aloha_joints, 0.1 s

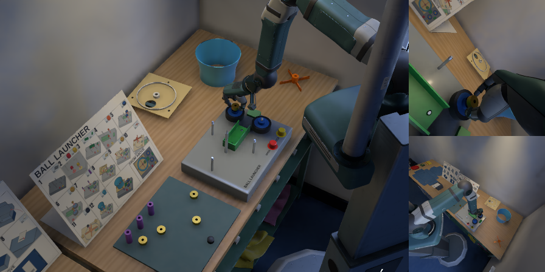R joints -24 68 108 -34 -20, 523 211 961, 13 -16 -98, 77 64 0, 19, tips 15 23 125, 16 70 125, 6 44 73. Torso joints 941. Base. Camera -683 785 2249, 63 -24 -74, -35 -94 0
[-0.422, 1.180, 1.886, -0.598, -0.347, 0.20, 0.015, 0.023, 0.125, 0.016, 0.070, 0.125, 0.006, 0.044, 0.073, 0.941, 0.000, 0.000, 0.000]

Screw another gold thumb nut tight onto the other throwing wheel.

[-0.426, 1.161, 1.901, -0.594, -0.343, 0.31, 0.015, 0.015, 0.124, 0.016, 0.078, 0.125, 0.006, 0.043, 0.074, 0.941, 0.000, 0.000, 0.000]
